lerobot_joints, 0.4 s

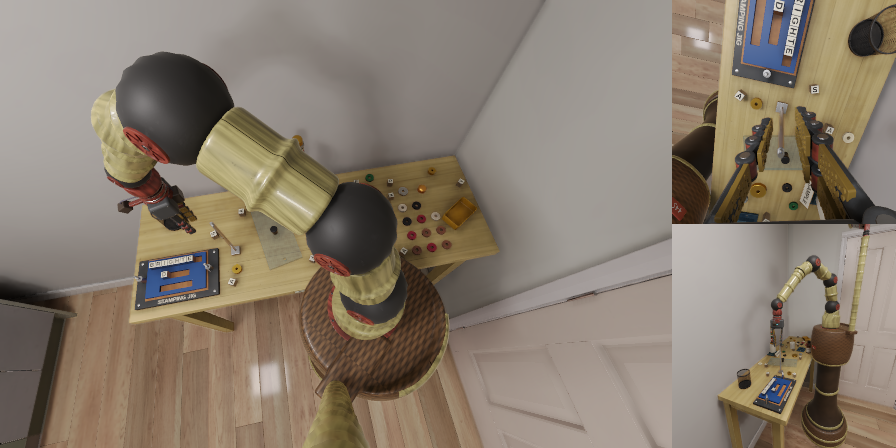R joints -12 15 38 85 -1 42 129, 595 123 289, 1 -1 -100, 90 -44 1, 29. Torso joints 544. Camera 18 146 1067, 26 -34 -90, -79 -62 1
{"j1.pos": -12.4, "j2.pos": 14.8, "j3.pos": 37.9, "j4.pos": 85.0, "j5.pos": -0.6, "j6.pos": 41.7, "j7.pos": 128.8, "grip.pos": 22, "t1.pos": 544.2}

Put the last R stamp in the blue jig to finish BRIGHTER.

{"j1.pos": -5.2, "j2.pos": 3.9, "j3.pos": 39.3, "j4.pos": 95.5, "j5.pos": -0.5, "j6.pos": 41.2, "j7.pos": 104.5, "grip.pos": 22, "t1.pos": 544.2}
